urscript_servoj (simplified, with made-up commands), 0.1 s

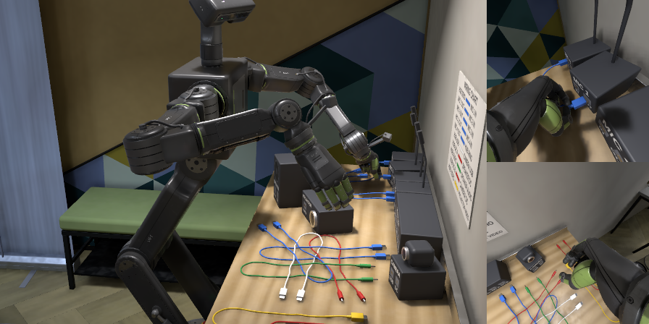R joints 93 96 -82 126 -108 72 -82, 414 -394 291, 29 46 -84, 60 -77 -21, 19, tips 15 30 125, 21 64 125, 4 64 125, -12 65 122, -27 67 109. L joints 77 48 -113 90 -143 79 -18, 531 380 28, 41 1 -91, 0 -100 -1, 0, tips 14 -37 104, 20 -46 105, 7 -45 63, -10 -42 56, -22 -42 51. Torso joints 459. Base. Camera 440 -1563 794, -20 92 -35, 98 21 0
right: servoj([1.6309, 1.6702, -1.4293, 2.1974, -1.8786, 1.2493, -1.4248])
right: rq_move(204)
right: set_thumb([0.015, 0.030, 0.125])
right: set_index([0.021, 0.064, 0.125])
right: set_middle([0.004, 0.064, 0.125])
right: set_ring([-0.012, 0.065, 0.122])
right: set_little([-0.027, 0.067, 0.109])
left: servoj([1.3352, 0.8361, -1.9700, 1.5761, -2.4946, 1.3726, -0.3150])
left: rq_move(255)
left: set_thumb([0.014, -0.037, 0.104])
left: set_index([0.020, -0.046, 0.105])
left: set_middle([0.007, -0.045, 0.063])
left: set_ring([-0.010, -0.042, 0.056])
left: set_little([-0.022, -0.042, 0.051])
set_torso([0.459])
set_base([0.000, 0.000, 0.0000])

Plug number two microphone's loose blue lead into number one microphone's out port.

right: servoj([1.6305, 1.6650, -1.4298, 2.1948, -1.8801, 1.2509, -1.4227])
right: rq_move(202)
right: set_little([-0.028, 0.067, 0.109])
left: servoj([1.3380, 0.8310, -1.9636, 1.5459, -2.4961, 1.3581, -0.3228])
left: set_thumb([0.020, -0.056, 0.093])
left: set_index([0.024, -0.029, 0.090])
left: set_ring([-0.011, -0.043, 0.056])
left: set_little([-0.021, -0.041, 0.052])
set_base([0.000, 0.000, -0.0003])
